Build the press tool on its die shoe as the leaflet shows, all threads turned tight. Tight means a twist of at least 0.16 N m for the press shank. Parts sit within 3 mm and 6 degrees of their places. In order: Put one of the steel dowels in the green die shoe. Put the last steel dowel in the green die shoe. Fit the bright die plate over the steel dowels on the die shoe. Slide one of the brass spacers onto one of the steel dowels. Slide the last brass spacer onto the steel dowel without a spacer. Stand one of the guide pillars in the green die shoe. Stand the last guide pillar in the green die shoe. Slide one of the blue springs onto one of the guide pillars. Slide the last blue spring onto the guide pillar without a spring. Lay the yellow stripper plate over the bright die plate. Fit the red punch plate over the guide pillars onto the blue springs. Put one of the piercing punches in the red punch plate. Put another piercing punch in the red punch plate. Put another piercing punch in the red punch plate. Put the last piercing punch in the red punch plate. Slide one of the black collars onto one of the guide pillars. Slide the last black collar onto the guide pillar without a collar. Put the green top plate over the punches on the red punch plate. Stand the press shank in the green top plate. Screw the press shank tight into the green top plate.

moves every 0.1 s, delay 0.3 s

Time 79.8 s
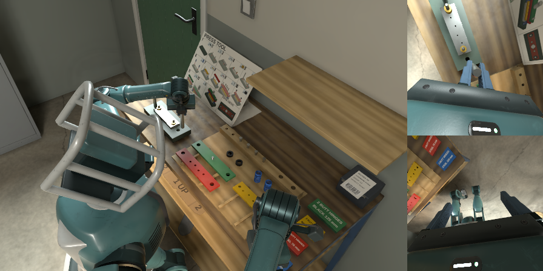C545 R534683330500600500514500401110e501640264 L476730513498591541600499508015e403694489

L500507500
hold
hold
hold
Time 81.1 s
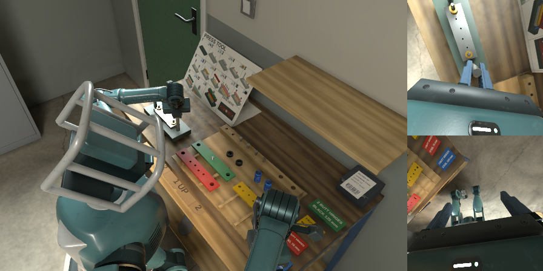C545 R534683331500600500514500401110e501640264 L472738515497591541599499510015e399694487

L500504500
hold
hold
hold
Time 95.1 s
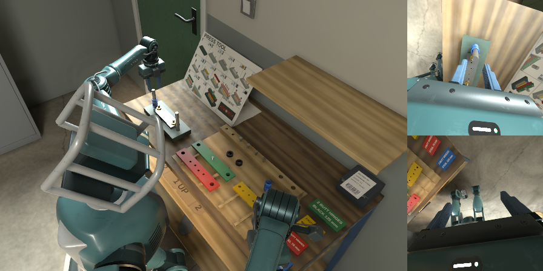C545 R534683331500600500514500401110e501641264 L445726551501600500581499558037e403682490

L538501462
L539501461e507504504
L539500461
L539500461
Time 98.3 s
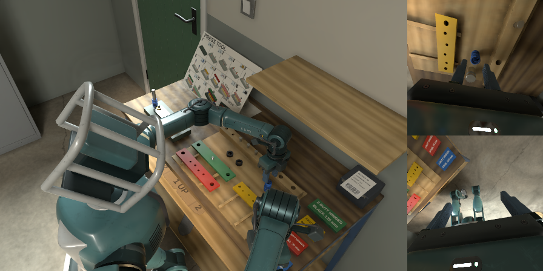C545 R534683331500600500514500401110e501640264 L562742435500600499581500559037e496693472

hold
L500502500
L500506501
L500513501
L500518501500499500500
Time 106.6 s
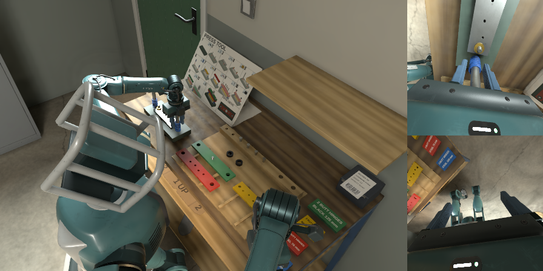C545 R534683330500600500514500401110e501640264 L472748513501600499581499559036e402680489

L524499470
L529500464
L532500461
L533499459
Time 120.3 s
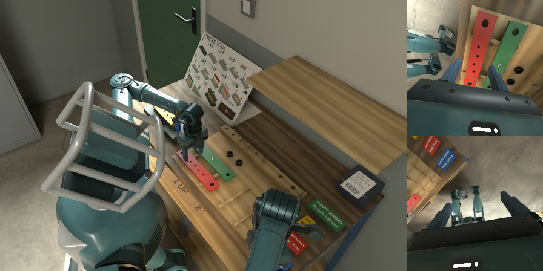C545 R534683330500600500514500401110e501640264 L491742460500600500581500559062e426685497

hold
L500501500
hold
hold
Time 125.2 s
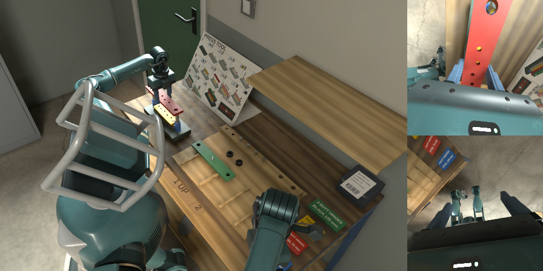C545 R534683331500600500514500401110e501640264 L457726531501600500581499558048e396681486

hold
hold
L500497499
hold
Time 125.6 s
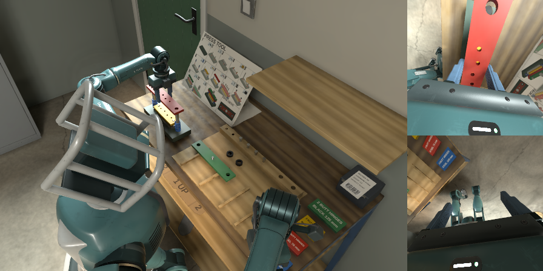C545 R534683331500600500514500401110e501640264 L457728534501600500581499559048e399681487

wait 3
L500496499
hold
hold
L499497499
L499498498
L500500498
L500502499
L500506499
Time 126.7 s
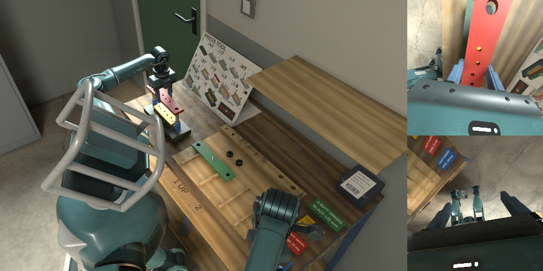C545 R534683331500600500514500401110e501640264 L457728534501600500581499559048e398681487

L500508499
L500511499
L500513500e498505499
L499515499
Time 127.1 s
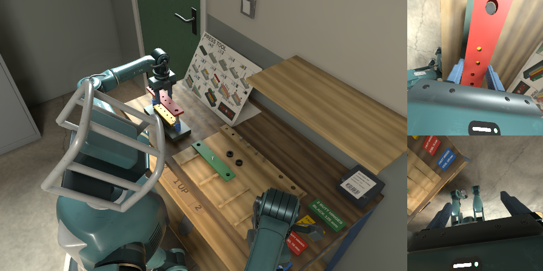C545 R534683331500600500514500401110e501640264 L457731534501600500581499559048e398681487

L500515499
L500512499
L500508499
L500504499
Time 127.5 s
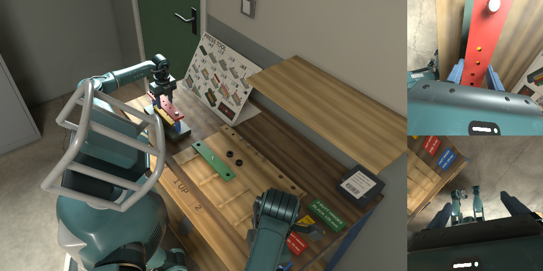C545 R534683331500600500514500401110e501640264 L457738534501600500581499559048e398682487

L500501499
hold
hold
L500500500500500500511
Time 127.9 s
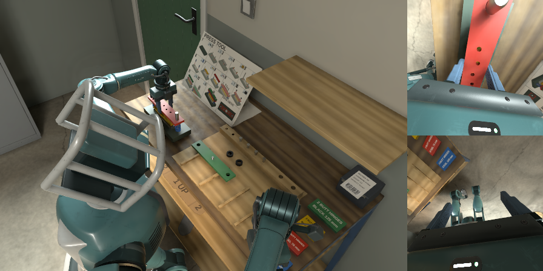C545 R534683331500600500514500401110e501640264 L457744534501600500581499559048e398683487

hold
hold
hold
hold
hold
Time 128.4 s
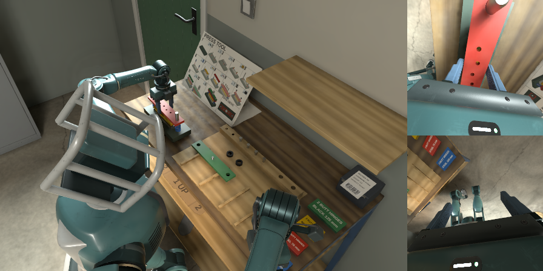C545 R534683330500600500514500401110e501640264 L457744534501600500581499559056e398682487

L500494499
L501484499
L505475498501502500500
L511470495502504500500
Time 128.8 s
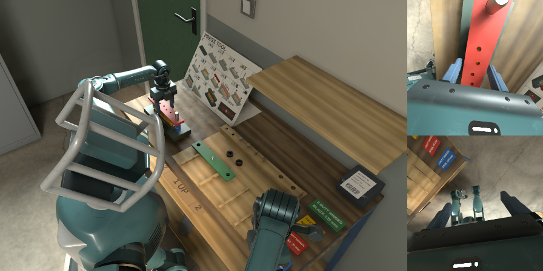C545 R534683330500600500514500401110e501640264 L457744534501600500581499559059e398682487

L521469490503507500500e507501504
L531470485504511500500
L539478482505514501468
L545489480505516501500
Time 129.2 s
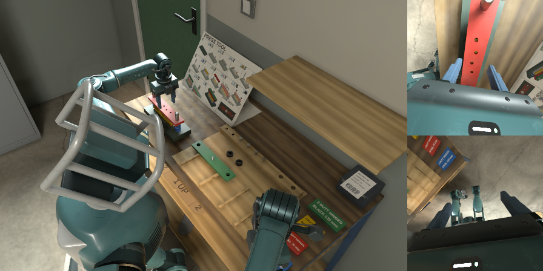C545 R534683330500600500514500401110e501640264 L460733532501600502583498555059e398681487

L548498478505517501500
L548500478506517501500
L549502477506517500500
L549505477506517500500
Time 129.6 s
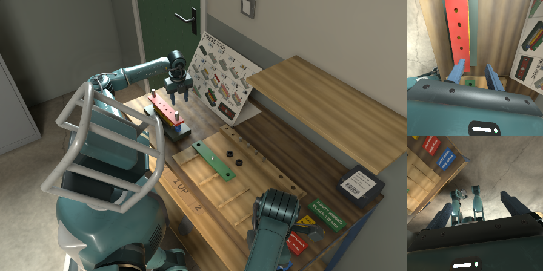C545 R534683330500600500514500401110e501641264 L477725524501600509593495536043e406681491

L549509477506517500500
L548512477506517500500
L549514477506518501500
L549515477506518501500
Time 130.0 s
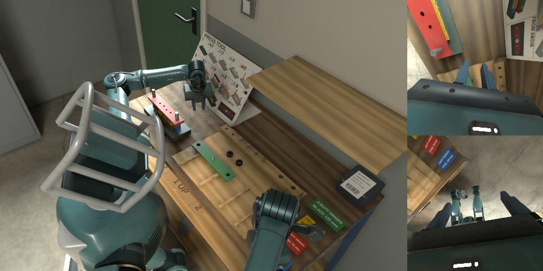C545 R534683330500600500514500401110e501641264 L498726515504598518599494512027e420683496

L549516477506517500500
L548515477506517500500e542507498
L545514479506516500500e538505496
L540511481505514500500
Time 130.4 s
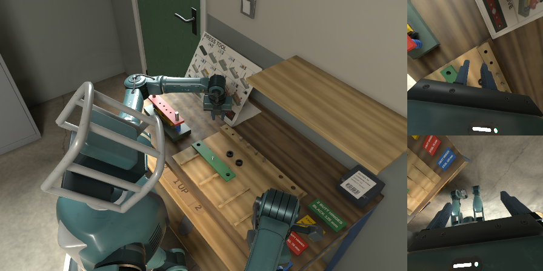C545 R534683331500600500514500401110e501641264 L519732505508597525599496486027e438686498

L530509486504511500500
L520505491502507500500
L511507495501504500500
L505513498
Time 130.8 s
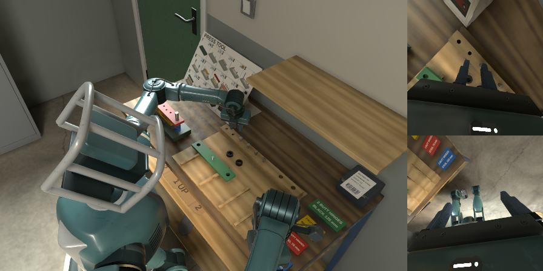C545 R534683330500600500514500401110e501641264 L537738496513594530593498464027e455689497

L501514499
hold
hold
hold
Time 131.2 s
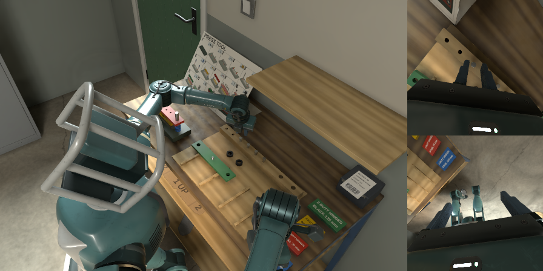C545 R534683330500600500514500401110e501641264 L541742494514594531591499459027e460691495

hold
hold
L500500501
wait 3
L500503500
L500505500
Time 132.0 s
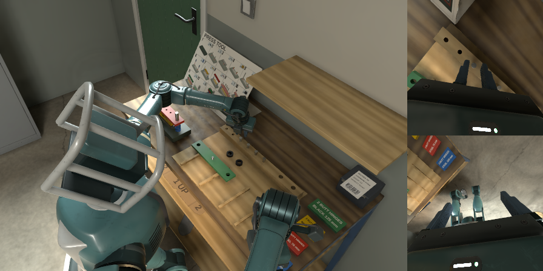C545 R534683331500600500514500401110e501641264 L541743495515594531591499460027e460691495

L500510501500501499500
L500514501
L499513501
L500509500
L500505499
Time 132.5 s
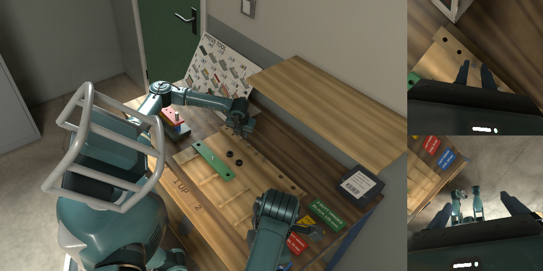C545 R534683330500600500514500401110e501641264 L541745495515594531591498459027e460692495

hold
hold
L500500500500500500473
hold
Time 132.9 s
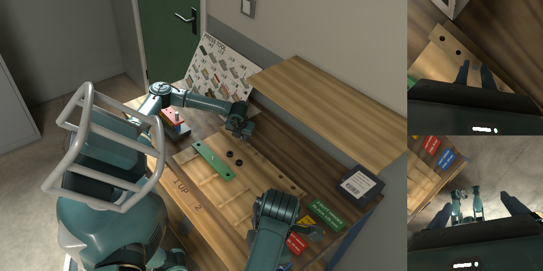C545 R534683330500600500514500401110e501641264 L541749495516594531591498459027e459693495

hold
hold
hold
hold
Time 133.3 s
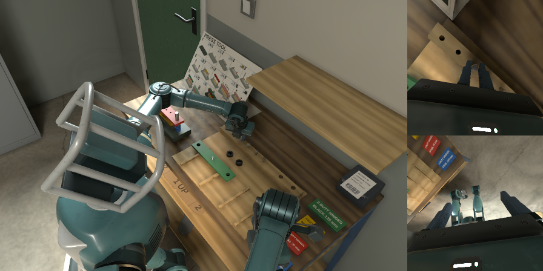C545 R534683330500600500514500401110e501641264 L541749495516594531591498459014e459693495

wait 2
L500492500
L500483500
L500476500
L499475501
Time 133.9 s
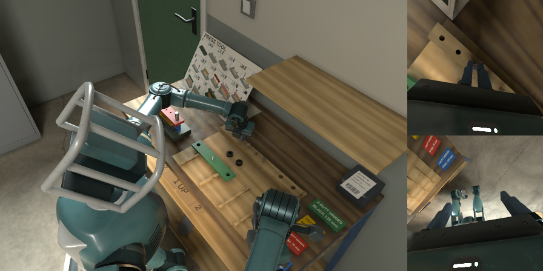C545 R534683330500600500514500401110e501641264 L541749495516594531591498459012e459693495

L496477503500499500500
L490481506500497500500
L480484511500495500500
L470485516500492501500
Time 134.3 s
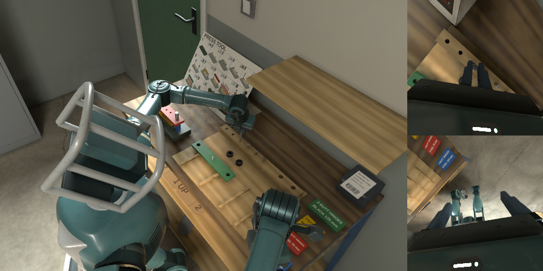C545 R534683330500600500514500401110e501641264 L541740495516594531591498459012e459691496

L461486521500490501500
L456487524500489500500
L453488526500488500500
L452490526500488501500
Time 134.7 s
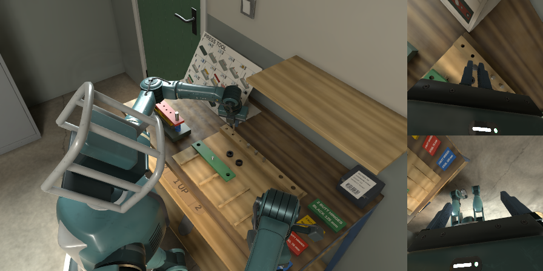C545 R534683331500600500514500401110e501641264 L531733500513594532594498467012e452688497

L452491526500488501500
L451492526500488500500
L451494526500488500500
L451495526500488500500
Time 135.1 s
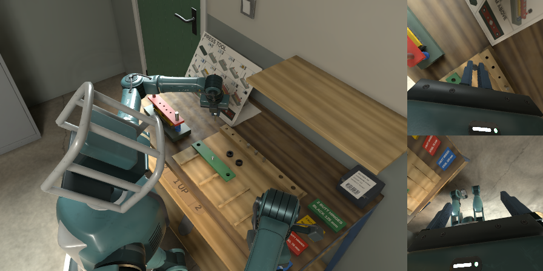C545 R534683331500600500514500401110e501641264 L511728511507594534599499484012e435685498

L452496526500488500500e465498490
L452497526500487501500
L452498526500487501500
L452499526500488500500
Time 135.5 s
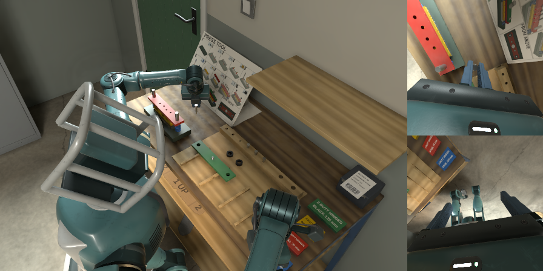C545 R534683331500600500514500401110e501641264 L490725522501594534600498501012e417682495

L452499525500488500500
L453500524500488500500e477499487
L459501522501490500500e480502488
L465502519501491500500e486500491
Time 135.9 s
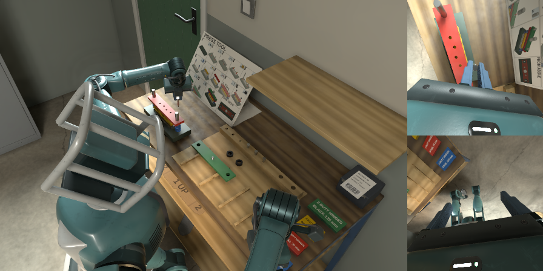C545 R534683330500600500514500401110e501640264 L470725533495594534598498519012e404681490

L475503514500494501500e491499494
L484504508500496501500e494500496
L493504504
hold
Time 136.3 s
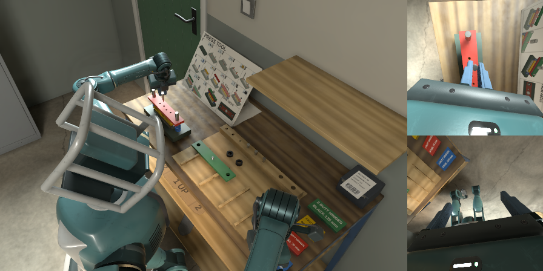C545 R534683331500600500514500401110e501641264 L453725542490594533594498534012e395681485

L500501500
hold
hold
hold
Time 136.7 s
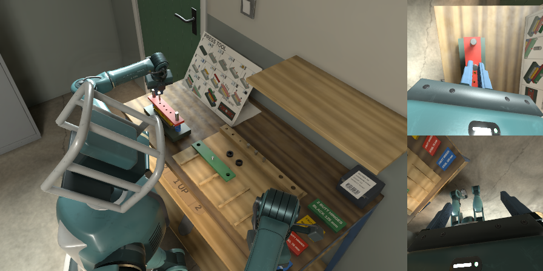C545 R534683330500600500514500401110e501641264 L450727543489594533593499536012e394681484

hold
L500501499
L499503499500500499500
L499505499
L499507499
L500508499
L500511499
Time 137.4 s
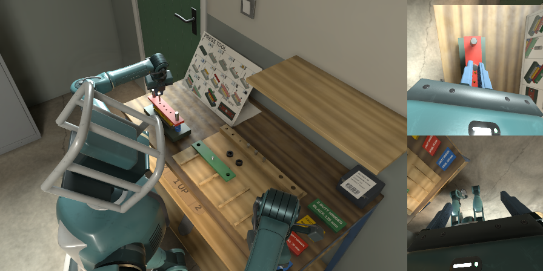C545 R534683330500600500514500401110e501641264 L450728543489594533593498536012e394681484

L500514500
L500515500
L500515500
L500513500
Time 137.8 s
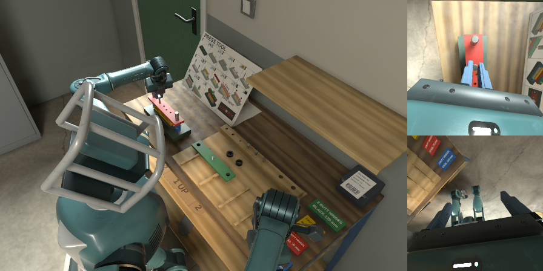C545 R534683330500600500514500401110e501641264 L450732543490594533593498536012e393681483

L500510500
L500506500
L500503500
L500501500
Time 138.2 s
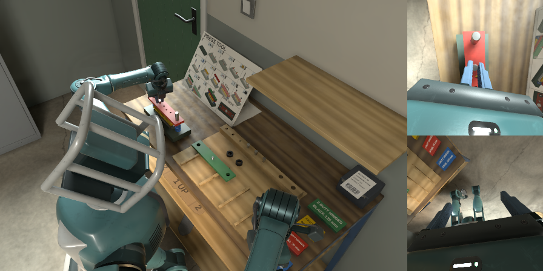C545 R534683330500600500514500401110e501641264 L450738543490594533593498536012e393681483

hold
hold
L500500500500500500510
hold
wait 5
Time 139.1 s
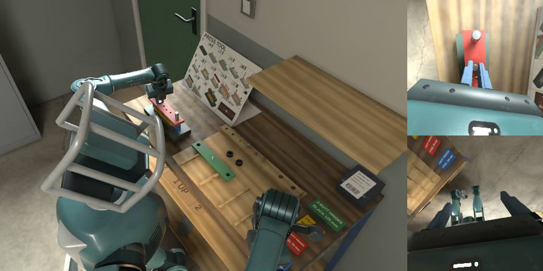C545 R534683330500600500514500401110e501641264 L450739543490594533593498536012e393681483

hold
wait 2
L500497500e498504499
L501491500
L505487497500501500500
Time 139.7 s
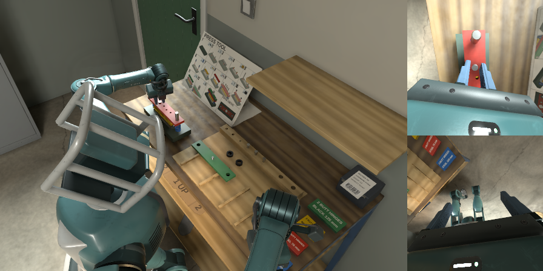C545 R534683330500600500514500401110e501641264 L450739543490594533593498536022e393681483

L510486494500502500500
L519488489500504500500
L528491483500507500500
L537493479500509500505
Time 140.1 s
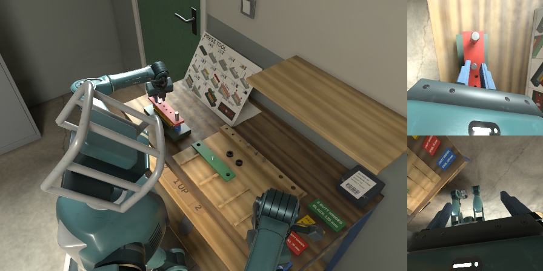C545 R534683331500600500514500401110e501640264 L451736542490594533594498535022e393681483

L543494475500510500500e519504512
L546495474500510500500
L546496473500510500500
L545498473500510500500
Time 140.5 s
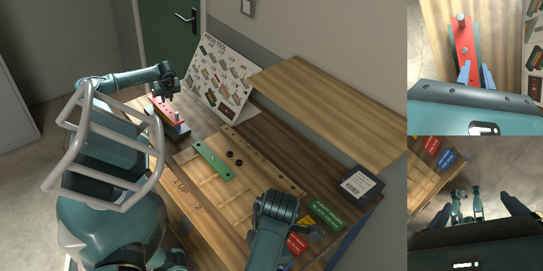C545 R534683330500600500514500401110e501640264 L462731536493594534596498527027e397681486

L546500473500511500500
L546501473499511500500
L546502473499511500500
L546503473500511500500
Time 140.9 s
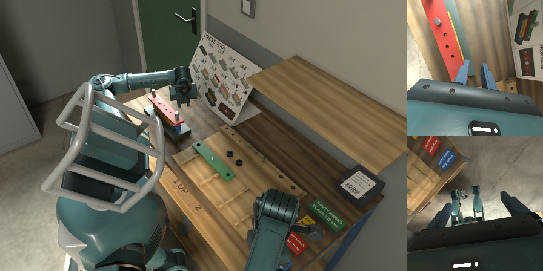C545 R534683330500600500514500401110e501641264 L481730525498594535599498512027e408682492

L546504473500511500500
L546505472500511500500
L546505472500510500500
L546506473500510500500
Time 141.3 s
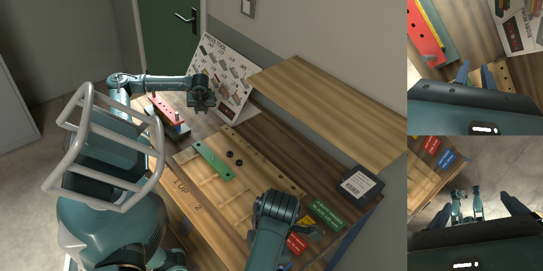C545 R534683331500600500514500401110e501641264 L501730513503594534600498496027e424684497

L546507473500511500500e544504498
L546508473500511500500e543502495
L545507473500511499500
L541508475500510499500
